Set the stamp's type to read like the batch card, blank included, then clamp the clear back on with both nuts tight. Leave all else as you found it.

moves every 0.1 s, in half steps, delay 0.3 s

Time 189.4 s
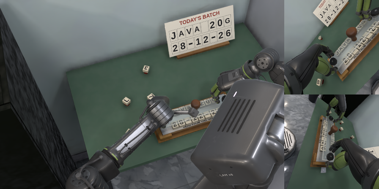C554 R562764437500600500400500505042t515518624i524575625m507576625r490540566l479539560e634733384 L507765416500600500500500400042t515482624i524424625m506425625r490460566l479461560e455714334

Rt500504499i500498499m500498499 Lt500497499i500502499m500501499
Rt502519493i499493497m499491495r500500498l500500498 Lt502481494i499507497m499507496r500500498l500500498
Rt504534485i498486494m499484492r500500497 Lt505465485i498514494m499514492r500500497l501500497
Rt504535484i498485494m499483492l501500497 Lt506460480i497518493m499518491
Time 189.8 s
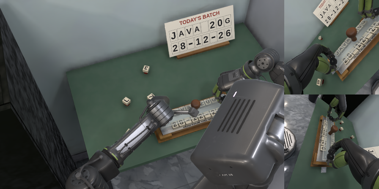C554 R562764437500600500400500505023t515527625i524564626m507566626r490540566l479539560e634733384 L507765416500600500500500400024t515473625i524435626m506435626r490460566l479461560e455714334

Rt502526489i498489496m499486494r500500497l501501497 Lt505465483i497516494m500517492r500500497l501499497
Rr500500497 Lt504463482i497519493m500520491r500500497
R500496497500502500500r500500497l500500498 Lt503470487i498516495m500517493l500500498
R500496497500508500500t502526490r500500497l500500498 L502494499500506500500t502473489i499514496m499515494r500500497l500500498
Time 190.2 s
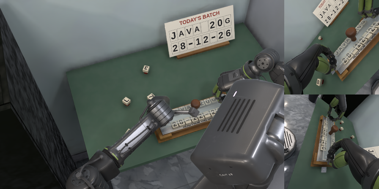C554 R562764437500600500400500505019t516530624i524562624m506565625r490540563l479539558e634733384 L507765416500600500500500400020t515470623i524435624m506435624r490460563l479461557e455714334

R499496498502516499500 L502494499500516500500t503469487i498516495m498517493l500500498
R499496498502530499500r500501497l500501498 L502496499500532500500t503465484i498518494m499518492r500499497l500499498
R500494497501540502500t504530488i498488496m500484493l500501498 L502496499500542500500t503463482i497519493m499519491l500499498
R500494497501536502500t506534485i498486495m500481491 L502494496502536499500t501463483m500518492
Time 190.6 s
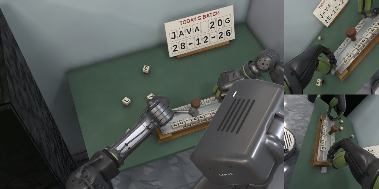C554 R562764437500600500400500508019t515530623i524563624m506566625r490540560l479540554e634733383 L507765416500600500499500400020t516470624i523435625m507435625r490460560l479460554e455714334

R502496499502524499500t509537482i497485494m499479490r499501499l500501499 L503494498502524499500t498464483m500516493r499499499l500499499
Rl500501499 Lt496465484m501515493l500499499
R502494499t511536483i497487495r500501499
R503494500500502500500t512535483r500502499 Lt495466485i499518493m500514493r500499499
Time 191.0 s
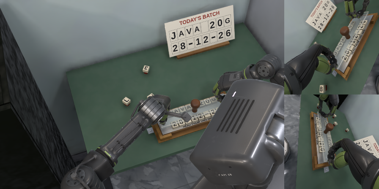C554 R562764436499600500405499531018t511530623i524561624m507567625r490541557l478541552e634736377 L507765416500600500474500403019t521470624i523435625m505437624r491459557l479459552e452712333

Rt512534484i498488495m499480490 Lt496467486i499518494m499513494
Rt512532486i499489496m499480491 L506494495500504500500t498469487i498517494r500499499
R501496502502506499500 L506494495500510500500t499470487m500512494
R501496502502514499500t511531486 L509496496500516500500t499471488
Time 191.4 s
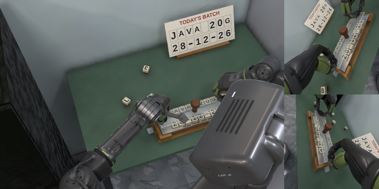C554 R562764436500600500406500535018t510531623i523561624m507567625r490543556l478542551e634737376 L506765417500600500471500404019t516470624i524435625m506437624r490458556l478458551e452712333

R504494502502528499500m497481491 L511494495499530498500
R505494504502540499500t511530487i497490496 L512494493499544498500t498470488
R508494507503534500500 L514494492502538499500t498470487
R508494507503522500500t513530488i497491497 L517494493502526499500
